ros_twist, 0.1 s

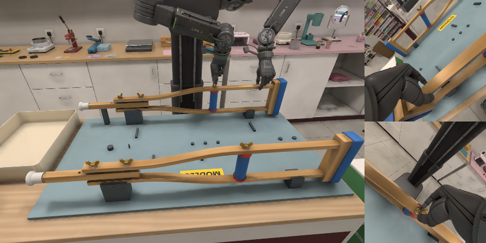R 385 80 202, 31 0 -95, -95 0 -31, 7, tips 13 26 104, 13 53 105, 5 37 62, -8 34 56, -17 33 50. L 387 284 175, -21 0 -98, -98 0 21, 12, tips 12 -22 105, 13 -55 106, 6 -37 54, -8 -35 48, -18 -35 43. Base. Camera 1208 -119 551, -83 5 -55, 7 100 -1

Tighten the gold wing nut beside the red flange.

right_twist: {linear: {x: 0.001, y: 0.003, z: -0.013}, angular: {x: 0.01, y: -0.08, z: -1.03}}
right_gripper: {position: 0.007}
right_thumb: {thumb_x: 0.000, thumb_y: 0.000, thumb_z: 0.000}
right_index: {index_x: 0.000, index_y: 0.000, index_z: 0.000}
right_middle: {middle_x: 0.000, middle_y: 0.000, middle_z: 0.000}
right_ring: {ring_x: 0.000, ring_y: 0.000, ring_z: 0.000}
right_little: {little_x: 0.000, little_y: 0.000, little_z: 0.000}
left_twist: {linear: {x: 0.000, y: 0.000, z: 0.000}, angular: {x: 0.00, y: 0.00, z: 0.00}}
left_gripper: {position: 0.000}
left_thumb: {thumb_x: 0.000, thumb_y: 0.000, thumb_z: 0.000}
left_index: {index_x: 0.000, index_y: 0.000, index_z: 0.000}
left_middle: {middle_x: 0.000, middle_y: 0.000, middle_z: 0.000}
left_ring: {ring_x: 0.000, ring_y: 0.010, ring_z: 0.012}
left_little: {little_x: -0.008, little_y: 0.003, little_z: 0.012}
cmd_vel: {linear: {x: 0.000, y: 0.000}, angular: {z: 0.00}}
